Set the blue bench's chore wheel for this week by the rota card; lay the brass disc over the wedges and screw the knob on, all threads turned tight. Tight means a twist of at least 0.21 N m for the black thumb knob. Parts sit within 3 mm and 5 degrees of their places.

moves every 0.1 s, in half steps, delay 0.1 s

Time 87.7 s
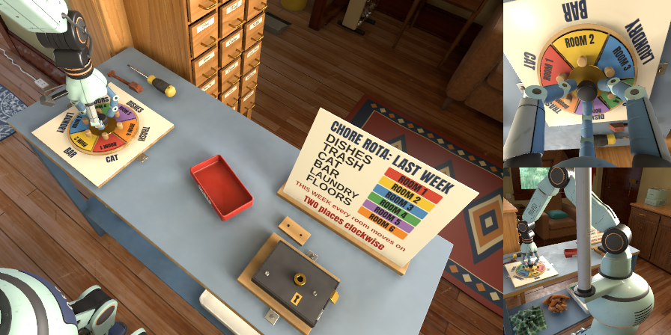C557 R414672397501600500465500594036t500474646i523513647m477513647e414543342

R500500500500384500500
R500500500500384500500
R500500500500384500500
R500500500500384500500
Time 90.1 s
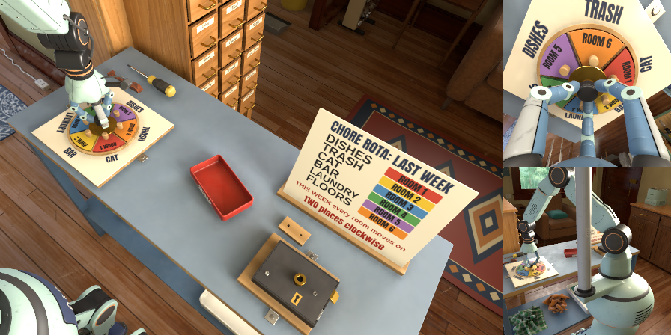C557 R414672397499600501449500414025t500479646i519510646m483511646e415543342

R500498500499604498500
R500498500500610500500i478490489
R500498500500610500500m519486489
R500498500499606498500
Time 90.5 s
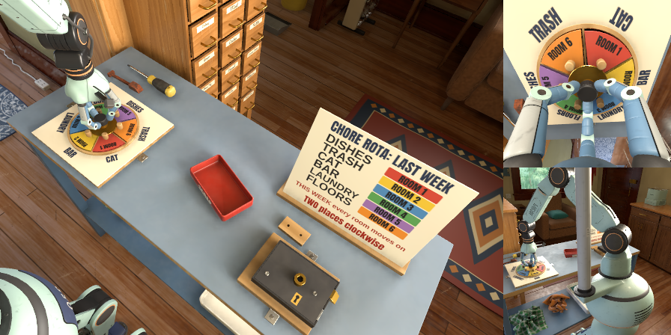C557 R414672397500600501403500476025t500479646i519510646m483511646e415543342

R500498500499608498500
R500498500500608500500
R500498500500608500500
R500498500499610498500
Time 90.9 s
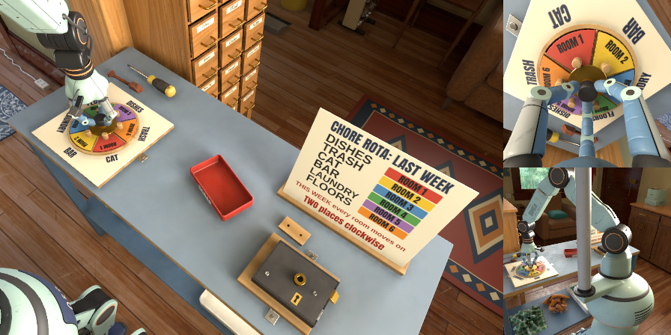C557 R414672397500600500417500556025t500479646i519510646m482511647e414543342

R500500500499608498500
R500500500500608500500i478491488m519486488
R500498500500610500500
R500498500499610498500
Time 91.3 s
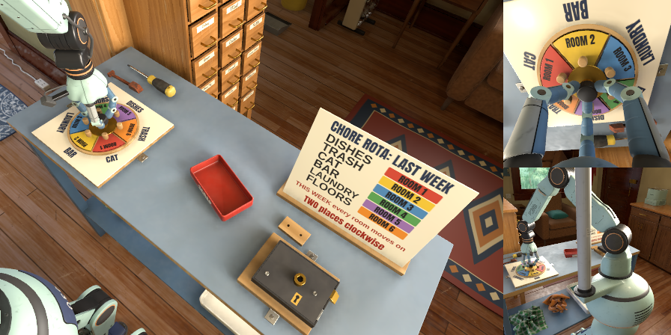C557 R414672397500600500485500599025t500479646i518510646m482510647e414543342

R500500500499606498500
R500498500500608500500
R500498500500608500500
R500500500500608500500
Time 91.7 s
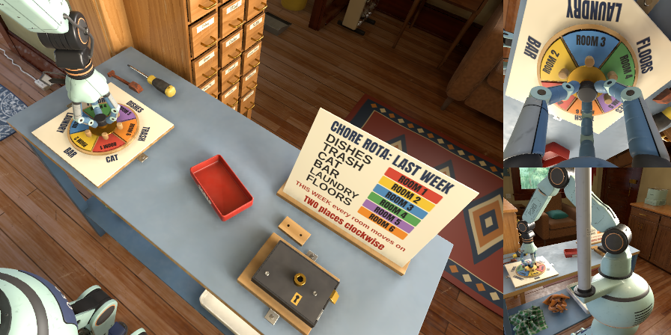C557 R414672397500600499562501578025t500479646i518510646m482510647e414543342

R500498500500608500500
R500498500499608498500
R500498500499610498500
R500498500500610500500
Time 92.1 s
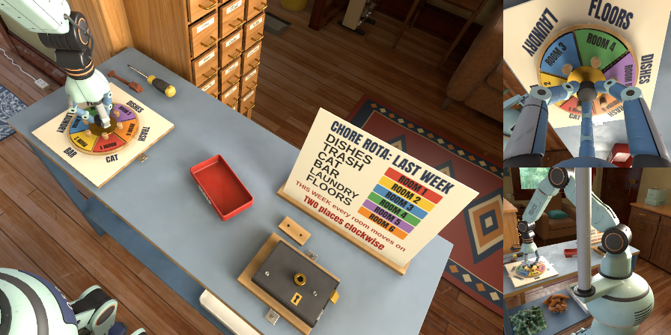C557 R414672397500600499600500507025t500479646i518511646m482510647e415543342

R500498500500608500500
R500498500500608500500
R500500500500608500500
R500498500500608500500
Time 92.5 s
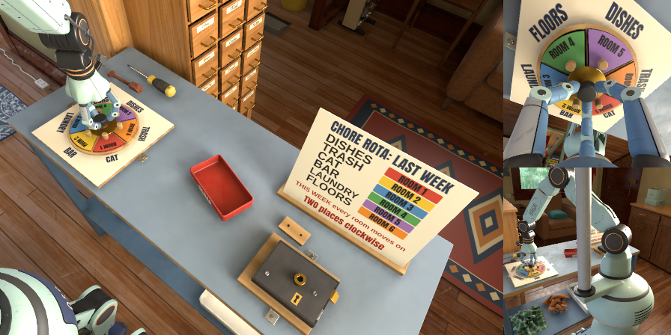C557 R414672397499600500573501431025t500479646i518511646m482510647e415543342

R500498500499600498500
R500500500499562498500
R500498500500522500500
hold
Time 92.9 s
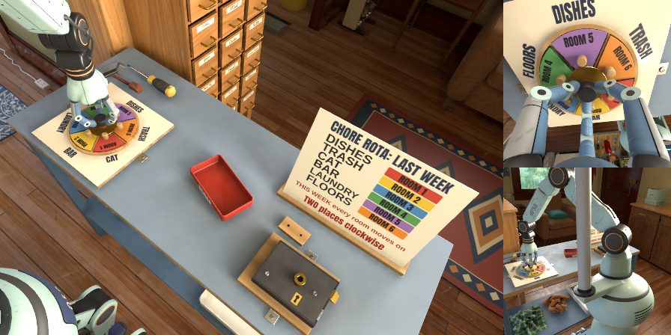C557 R414672397499600500523500403025t500479646i518511646m482510647e415543342

Ri480490490m521487488
hold
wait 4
R500498500500496500500t500508497i489495496m511493495
R500498500500490500500t500499500i499500500m501500500
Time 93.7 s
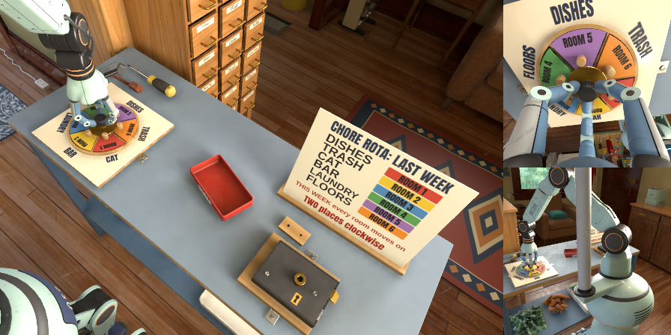C557 R414672397499600500522500403026t500479646i518511646m482510647e415543342

R500498500500480500500t500498500i502501500m498501500
R500498500500466500500t500496500i504502500m497502500
R500498500501434502500
R500500500501402502500
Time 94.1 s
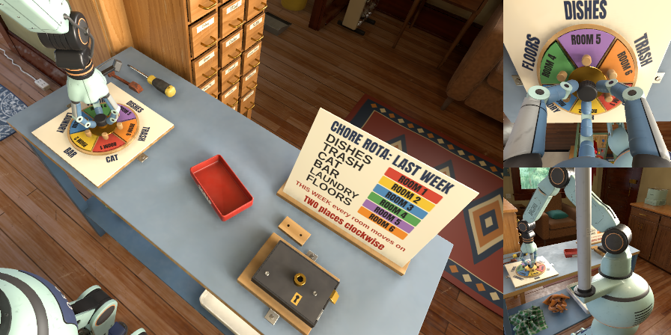C557 R414672397499600500543500410032t500476647i521513647m479511647e415543342

R500502500500386500500m498502500
R500500500500384500500
R500500500501384502500t500499500i501500500
R500500500501384502500
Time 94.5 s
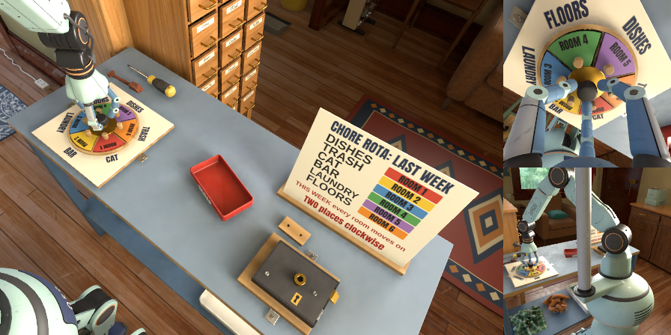C557 R414672397499600500596500473036t500474647i522514647m477513647e415543342

R500500500500384500500
R500500500500384500500
R500500500500386500500
R500500500500384500500
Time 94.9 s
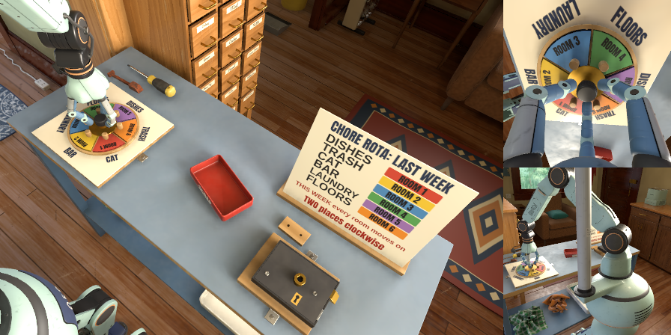C557 R414672397500600499582500557037t500473647i523514647m476513647e415543342

R500500500498384501500
R500500500498386501500
R500500500501384502500
R500500500501386502500
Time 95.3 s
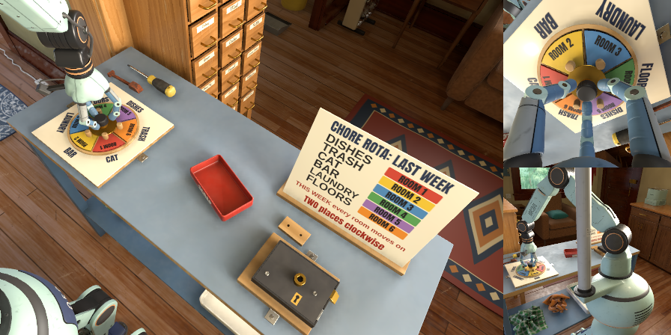C557 R414672397501600499508501600037t500473647i523514647m476513647e414543342

R502500499500384500500
R500500500500384500500
R500500500500386500500
R500500500500384500500
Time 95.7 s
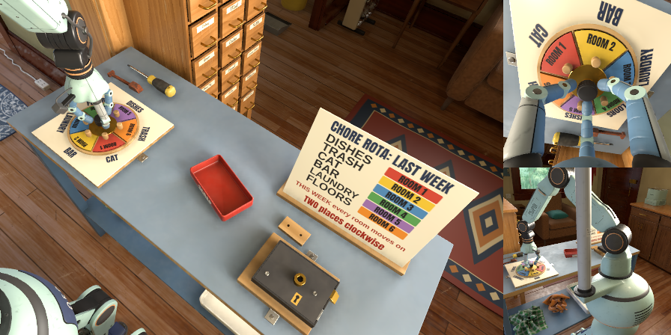C557 R414672397501600500428501570037t500473647i523514647m476513647e414543342

R500500500501386502500
R500500500501386502500
R500500500500384500500
R500500500500384500500
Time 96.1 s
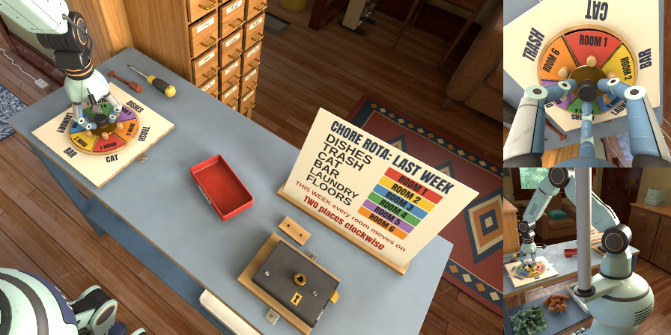C557 R414672397500600501401500490037t500473647i523514647m476513647e414543342

R500500500500384500500
R500500500500386500500
R500500500501384502500
R500500500501392502500
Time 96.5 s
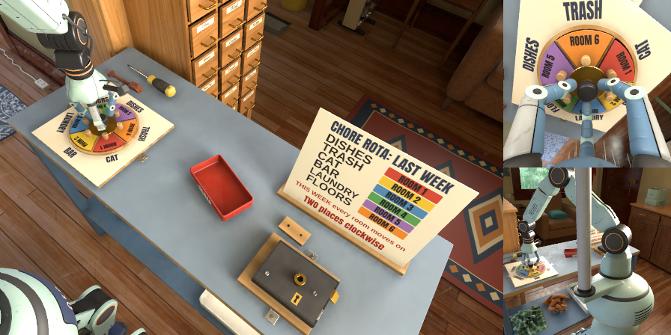C557 R414672397500600501445500416037t500473647i523514647m476513647e415543342

R500500500500434500500
hold
hold
R500500500500500500500
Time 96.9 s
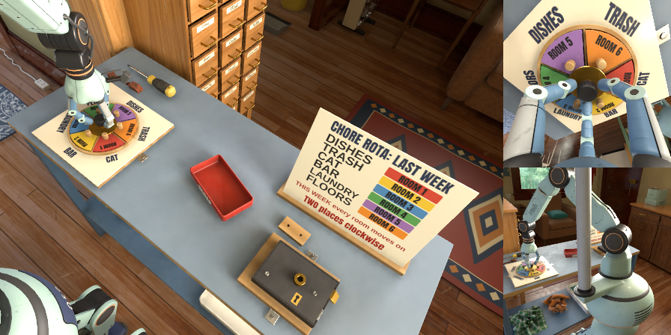C557 R414672397500600500483500401037t500473647i523514647m476513647e415543342

hold
Rt500505500i495497500m506497500
hold
R500500500500502500500t500505500i495497500
R500500500500506500500t500505500m503498499
R500500500500508500500t500504498i494496497m507496497
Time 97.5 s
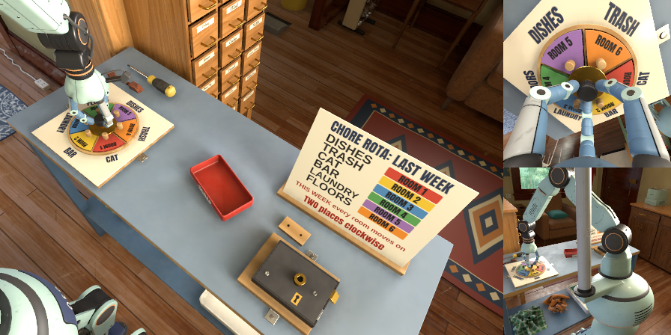C557 R414672397500600500482500402029t500478647i520512648m480511648e415543342

R500500500500516500500t500510496i486492493m515491493
R500500500500528500500t500515492i479488488m521487488
R500500500500554500500t500516492i478488487m521487487
R501500502500582500500i479489488
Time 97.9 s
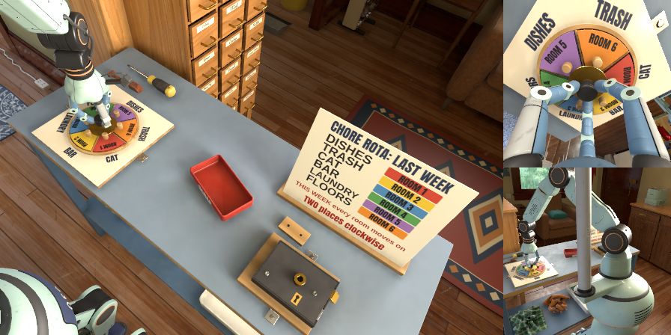C557 R414672397500600501464500407026t500479646i519510647m482511647e415543342

R500500500500598500500m520487488
R500500500499606498500
R500500500499608498500
R500500500500608500500
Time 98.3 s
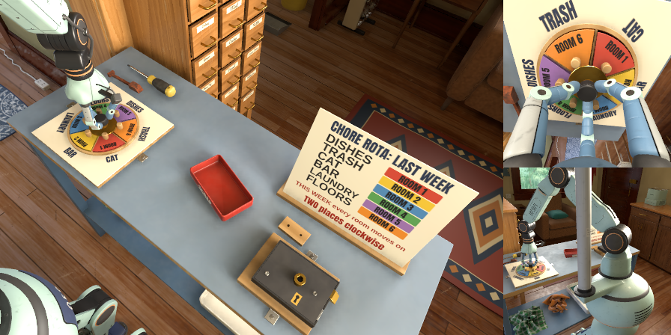C557 R414672397500600501410501457025t500479646i519510647m483511647e415543342

R500498500500606500500
R500498500499610498500
R500500500499608498500
R500500500500608500500
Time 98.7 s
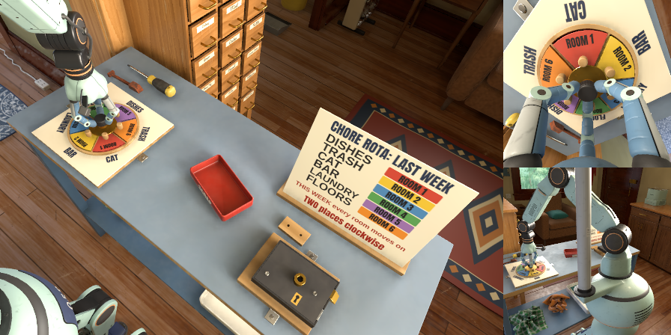C557 R414672397501600500407501536025t500479646i519510647m483511647e414543342

R500498500500610500500
R500500500500608500500
R500500500500610500500i478490488m519486488
R500498500500606500500
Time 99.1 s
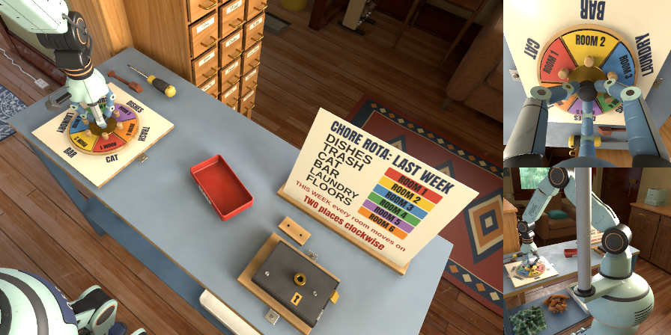C557 R414672397501600500464501593025t500479646i518510646m483511647e414543342

R500500500500608500500
R500500500500610500500
R500498500499608498500
R500500500499608498500
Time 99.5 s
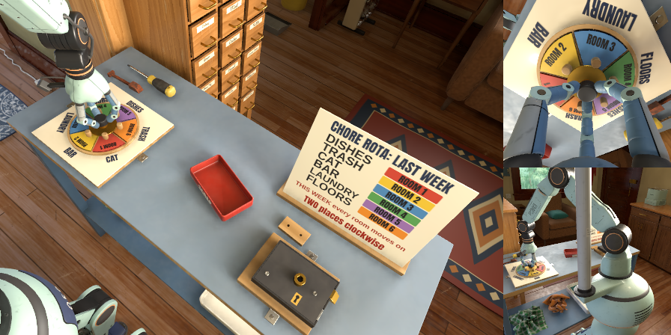C557 R414672397500600499544501590025t500479646i518511646m482510647e414543342

R500500500500608500500
R500498500500608500500
R500498500500608500500
R500500500500608500500
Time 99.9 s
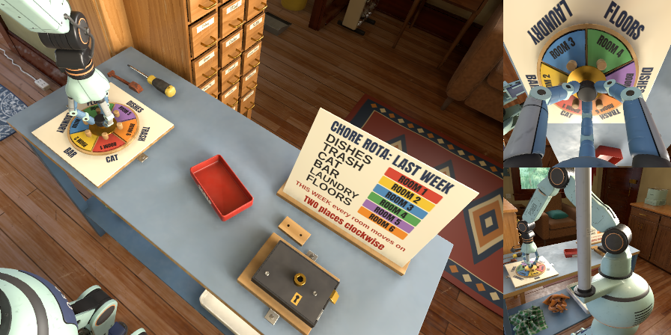C557 R414672397500600499596501528025t500479646i518511646m482510647e415544342

R500500500500608500500
R500498500499610498500
R500500500499610498500
R500500500500608500500
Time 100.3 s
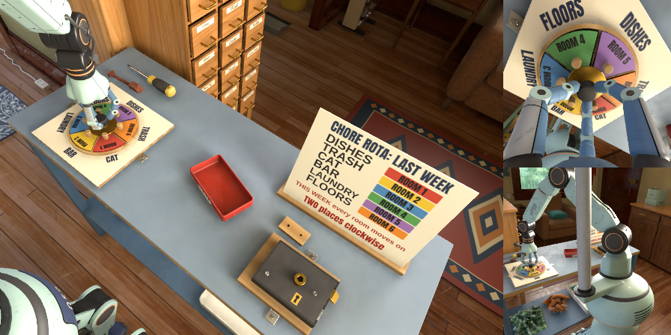C557 R414672397499600499585501448025t500479646i518511646m482510647e415543342

R500498500500606500500
R500500500499600498500
R500500500499564498500i480488489
hold
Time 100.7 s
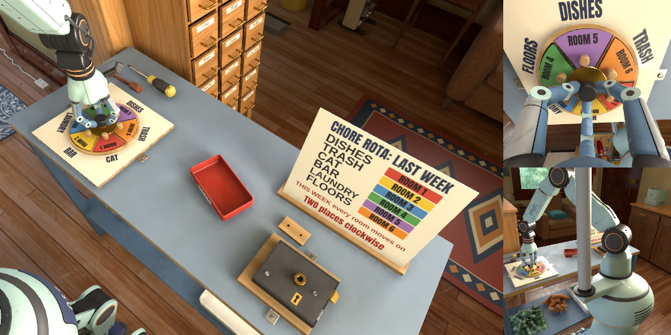C557 R414672397499600500527501404025t500479646i518511646m482510647e415543342

hold
R501498502500500500500
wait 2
R500500500500496500500t500508497i489494495m511493495
R500500500500492500500t500499500i499500500m501500500
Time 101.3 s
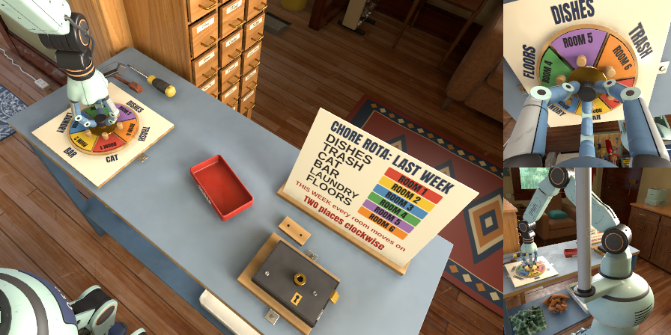C557 R414672397499600500523501403025t500479646i518511646m482510647e415543342

R500500500500482500500t500498500i502501500m498501500
R500500500500466500500t500496500i504502500m497502500
R500500500500432500500
R500500500500404500500
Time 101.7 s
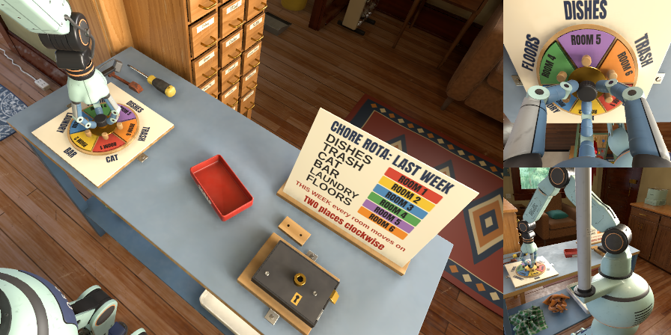C557 R414672397499600500544501410032t500476646i520513647m479512647e415543342

R500502500501390502500m498501500
R500502500501386502500i501500500
R500500500500388500500t500499500m499501499
R500500500500388500500
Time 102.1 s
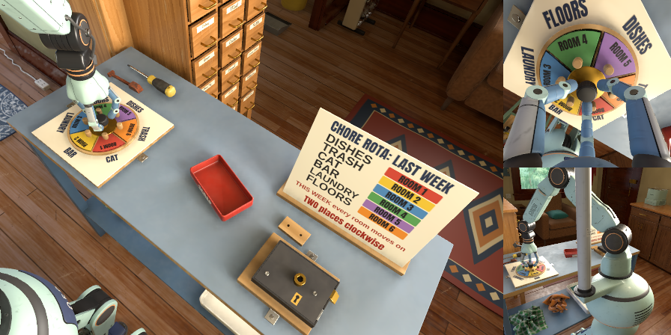C557 R414673397499600500596501472036t500475646i522513647m477513647e415544342

R500500500500386500500
R500500500501388502500
R500500500501390502500
R500500500500388500500
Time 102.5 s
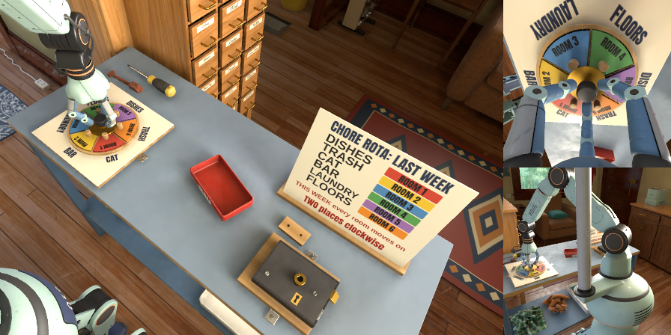C557 R414673397500600500584501554036t500474646i523513647m477513646e415544342

R500500500500386500500
R500500500500386500500
R500500500500386500500
R500500500500386500500
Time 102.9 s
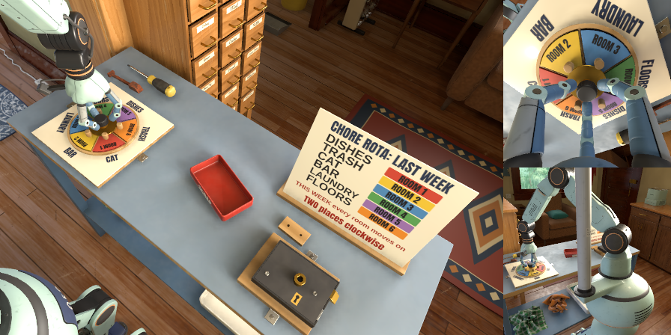C557 R414673397501600500513500599036t500474646i523513647m477513646e414544342

R500500500500388500500
R500500500500394500500
R500500500500434500500
R500500500500478500500
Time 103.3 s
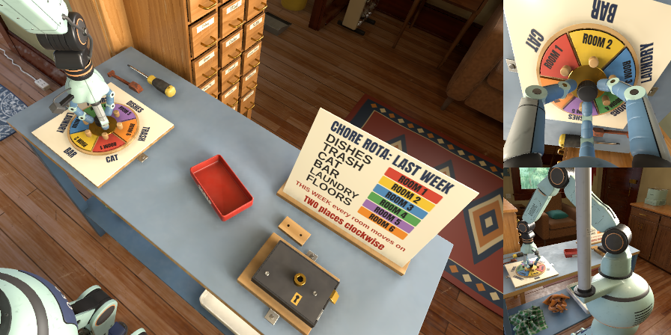C557 R414673397501600500439501579036t500474646i523513647m477513646e414543342

hold
hold
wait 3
R500502500
hold
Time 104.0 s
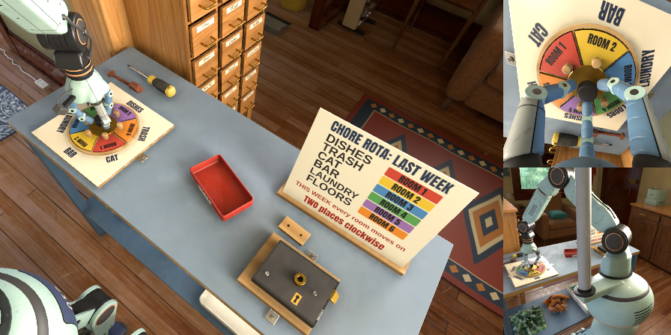C557 R414673397501600500436501577036t500474646i523513647m477513646e414543342

hold
hold
Rt500504500i495497500m504498500
R500500500500502500500
R500500500500504500500t500504500i495497500
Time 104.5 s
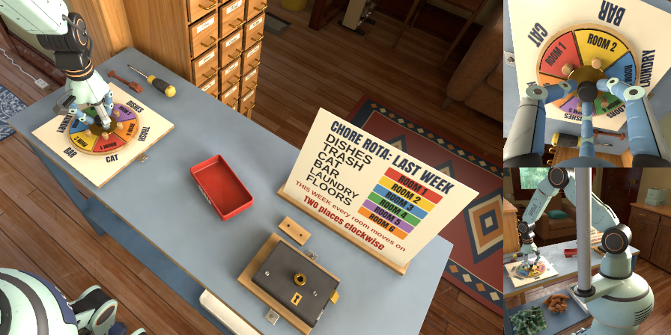C557 R414673397501600500436501577033t500476646i521512647m478513646e414544342

R500500500500508500500t500504500i499500499m504498500
R500500500500516500500t500499500i500500499m504498500
R500500500500528500500t500505498i492495496m506496497
R500500500500554500500t500516492i478487488m518489489
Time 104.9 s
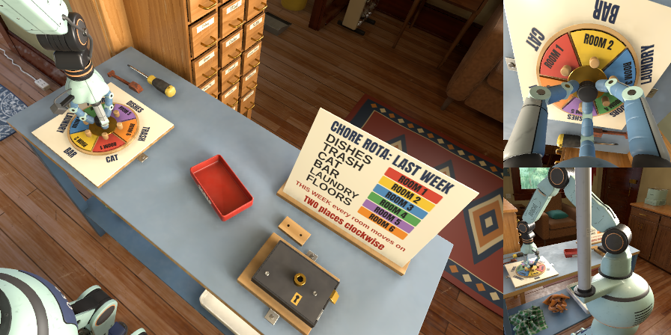C557 R414673397501600500444501583029t500477647i520512647m481512647e414543342

R500500500500582500500t500523489i470484482m525484483
R500500500500600500500t500521489
R500498500500610500500t500522489i471485482m525484483
R500498500500614500500t500525486i468483478m528482479
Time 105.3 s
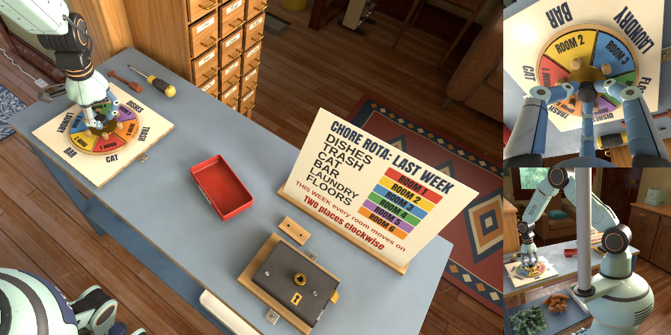C557 R414673397501600500506500600025t500479646i518509646m483511646e414544342

R500500500500614500500t500527485i465482475m531480476
R500498500500614500500t500528483i464481473m533479474
R500498500499612498500
R500498500499588498500t500526485i466483476m530480477
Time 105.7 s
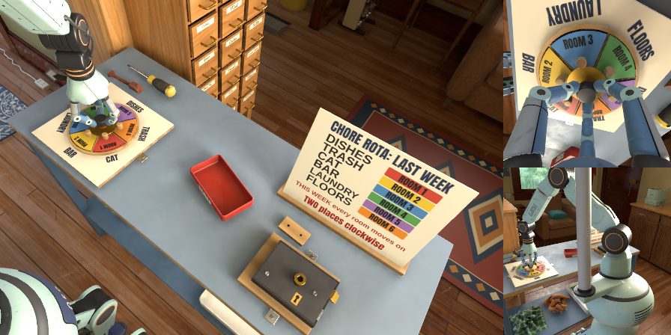C557 R414673397500600499580501560024t500479646i518509646m483511646e415544342

R500498500500562500500t500520490i472487483m524483484
R500498500500552500500t500522488i469486480m526481481
R500498500500550500500t500525486i466484477m529479478
R501498502500552500500t500528483i462483472m531477474
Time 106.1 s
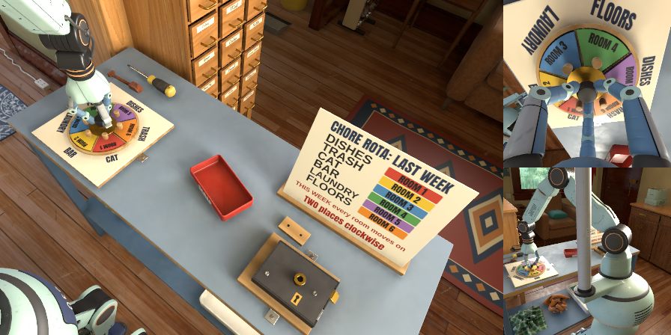C557 R414673397500600499599501516025t500479645i519509646m484512645e415544342

R501498502500552500500m530476474
R499498503500550500500m529475475
R499498503500546500500t500528484i461485473
R499498503500536500500
